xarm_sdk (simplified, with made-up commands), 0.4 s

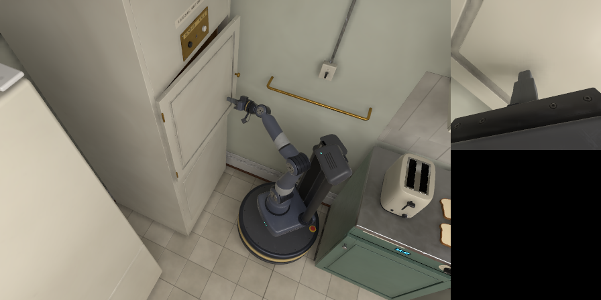R 231 -479 170, 56 -81 -18, 76 43 48, 0. Camera 671 628 1389, -20 -53 -82, -94 34 1
arm.set_servo_cartesian([230.5, -479.1, 170.3, 109.9, 59.0, 52.0])
arm.set_gripper_position(0)

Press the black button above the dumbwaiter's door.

arm.set_servo_cartesian([248.8, -500.8, 169.9, 108.5, 58.9, 51.2])
arm.set_gripper_position(3)
